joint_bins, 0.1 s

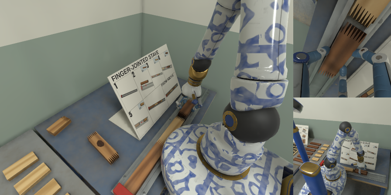R joints 40 24 -3 139 7 16 -55, 283 -207 40, 2 -1 -100, 100 9 2, 49, tips 0 -37 147, 24 17 145, -25 18 145. Torso joints 587. Base. Camera 106 344 556, 47 -59 -66, -76 -65 5

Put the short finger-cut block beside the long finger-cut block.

124 126 128 132 129 125 131 62 128 128 128 128 128 128 128 128 128 128 128 128 128
